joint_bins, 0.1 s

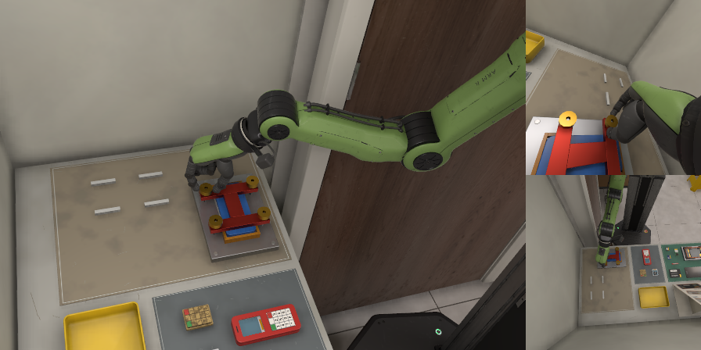R joints 22 7 85 -69 17, 617 -215 880, 4 7 -100, 96 -27 2, 11, tips 10 30 123, 17 67 126, 6 45 63, -10 41 57. Torso joints 773. Base. Camera 670 477 1706, -15 -65 -74, -99 10 11

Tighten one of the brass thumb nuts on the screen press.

128 126 128 130 98 45 129 126 128 128 130 128 128 128 130 128 127 130 128 128 128 128
